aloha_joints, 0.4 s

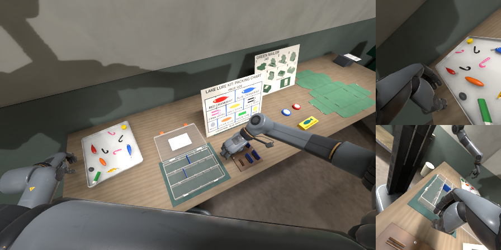R joints 41 60 -73 83 -63 64 71, 421 -172 84, -2 2 -100, -50 86 3, 14, tips 17 32 124, 25 62 125, 6 62 124, -13 41 66. L joints -43 26 24 117 30 -46 15, 282 572 98, 4 2 -100, -87 -50 -4, 34, tips 17 -21 123, 26 -72 124, 6 -72 124, -13 -40 66. Torso joints 805. Base. Head 6 54. Camera 123 8 729, 58 6 -81, 10 -99 0
[-0.745, 0.458, 0.418, 2.034, 0.526, -0.804, 0.254, 0.35, 0.017, -0.021, 0.123, 0.026, -0.072, 0.124, 0.006, -0.072, 0.124, -0.013, -0.040, 0.066, 0.724, 1.055, -1.275, 1.440, -1.104, 1.115, 1.240, 0.14, 0.017, 0.032, 0.124, 0.025, 0.062, 0.125, 0.006, 0.062, 0.124, -0.013, 0.041, 0.066, 0.805, 0.000, 0.000, 0.000, 0.105, 0.946]

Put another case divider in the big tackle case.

[-0.745, 0.457, 0.418, 2.034, 0.525, -0.804, 0.254, 0.36, 0.017, -0.021, 0.123, 0.026, -0.072, 0.124, 0.006, -0.072, 0.124, -0.013, -0.040, 0.067, 0.677, 1.145, -1.241, 1.318, -1.042, 1.209, 1.033, 0.14, 0.016, 0.032, 0.124, 0.025, 0.062, 0.125, 0.006, 0.062, 0.124, -0.013, 0.041, 0.066, 0.805, 0.000, 0.000, 0.000, 0.105, 0.946]
